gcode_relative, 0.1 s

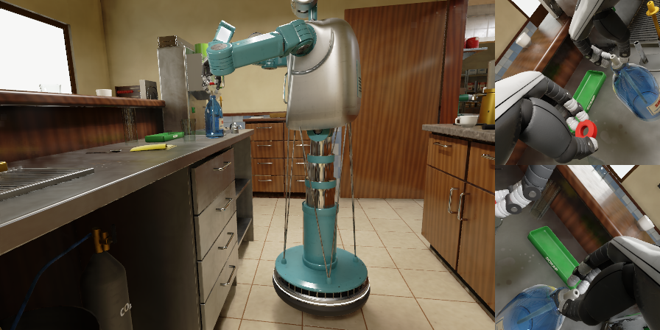R 532 71 1137, 3 2 -100, 87 49 3, 21, tips 15 29 125, 21 65 126, 4 65 125. L 459 187 1168, 0 0 -100, -98 18 0, 22, tips 15 -25 125, 21 -62 126, 4 -62 126. Base. Camera -274 1358 1026, 43 -89 -18, -90 -43 -4

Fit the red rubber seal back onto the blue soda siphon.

T1 G91 G1 X0.3 Y-0.9 Z5.0 A0.0 B0.0 C0.5 S21.1
T2 G91 G1 X0.0 Y0.0 Z0.0 A0.0 B0.0 C0.0 S6.3
